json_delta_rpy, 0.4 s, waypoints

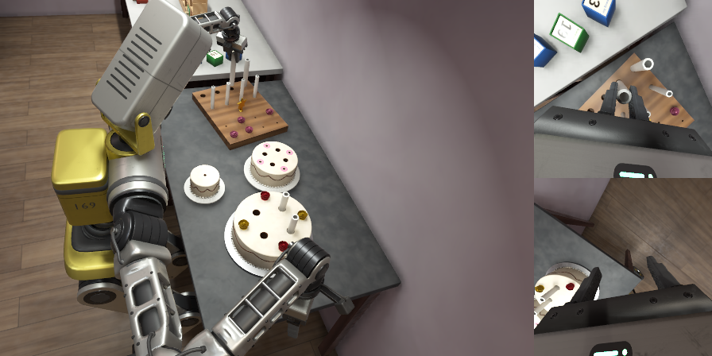R 360 -404 269, 12 -8 -99, -57 -82 0, 80. L 429 691 183, 22 27 -94, 78 -63 0, 20. Base. Camera 105 -681 1062, 26 62 -74, 96 -23 14

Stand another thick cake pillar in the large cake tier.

{"right": {"position": {"x": -0.1, "y": 0.2, "z": -0.1}}, "left": {"position": {"x": -1.9, "y": -39.5, "z": 74.9}, "rotation": {"roll": 0.0, "pitch": 0.0, "yaw": -2.4}, "grip": 0.11}}
